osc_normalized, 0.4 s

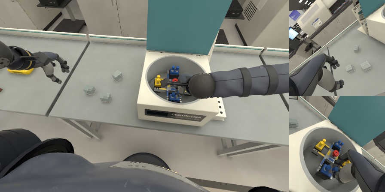R 459 -78 192, 1 1 -100, 100 8 1, 8, tips 15 33 124, 24 56 125, 7 57 125, -10 43 56, -22 42 51. L 380 420 279, 0 0 -100, -99 -15 0, 44, tips 15 -17 124, 24 -76 126, 7 -76 125, -10 -40 66, -21 -39 59. Base. Camera 117 14 666, 51 11 -85, 21 -98 0

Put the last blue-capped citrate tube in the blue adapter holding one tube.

[-0.001, -0.003, -0.063, 0.000, 0.000, 0.000, 1.00, 0.000, 0.000, 0.000, 0.000, 0.000, 0.000, 0.000, 0.000, 0.000, 0.000, 0.000, 0.000, 0.000, 0.000, 0.000, 0.000, 0.000, 0.000, 0.000, 0.000, 0.000, 0.10, 0.000, 0.000, 0.000, 0.000, 0.000, 0.000, 0.000, 0.000, 0.000, 0.000, 0.000, 0.000, 0.000, 0.000, 0.000, 0.000, 0.000, 0.000]
